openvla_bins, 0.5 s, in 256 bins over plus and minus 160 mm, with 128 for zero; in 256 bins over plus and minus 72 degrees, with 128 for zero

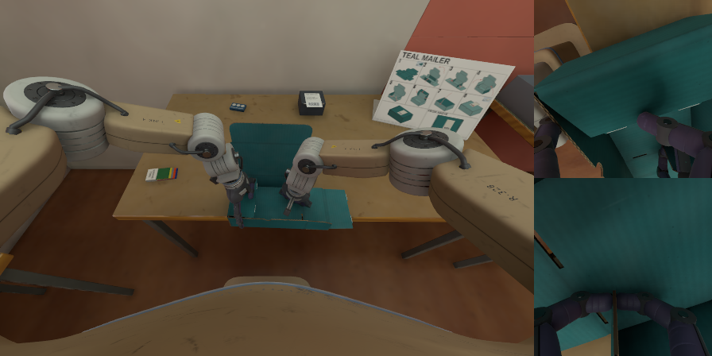R 93 83 716, 1 36 93, -89 -42 17, 0, tips 0 -17 124, 0 -1 127. L -58 86 631, 20 54 82, 32 -83 47, 78, tips 0 22 129, 0 -73 147. Base. Head 0 55. Camera 633, 0 -57 -82

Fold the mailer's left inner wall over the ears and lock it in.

128 128 128 128 128 128 0 128 128 128 128 128 128 118 146 141 114 107 127 157 128 128 128 128 128 128 128 128 128 128 128
